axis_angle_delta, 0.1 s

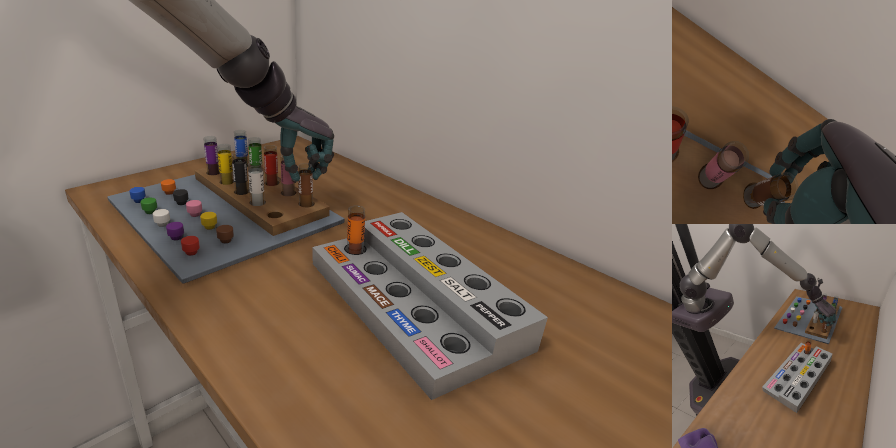R 666 219 94, 0 0 -100, 99 -10 0, 21, tips 15 26 125, 24 61 126, 7 61 126, -10 40 66, -21 39 59. Base. Camera 184 -438 435, 57 67 -48, 77 -64 2

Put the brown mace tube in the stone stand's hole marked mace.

position: 0.0 0.0 0.0; gripper: 0.4; thumb: 0.2 2.1 -0.6; index: -0.2 -0.8 -0.3; middle: -0.1 -0.8 -0.4; ring: 0.0 0.0 -0.3; little: 0.0 0.0 -0.2
